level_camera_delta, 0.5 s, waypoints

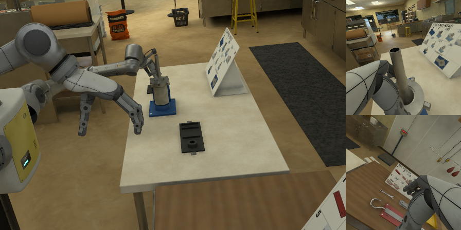R -179 405 773, 0 100 0, 100 0 1, 104, tips 9 -10 133, 25 112 135, 7 113 135, -11 113 131. L -144 732 1879, 43 90 4, 9 0 -100, 104, tips 9 10 133, 25 -112 135, 7 -113 136, -11 -43 72. Base. Camera 1794, -4 45 89, 100 10 0

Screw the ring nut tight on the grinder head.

R499499500500500500500t500500500 L499512500500500499500t500500500i501500500m500500500r500500500 B500500500
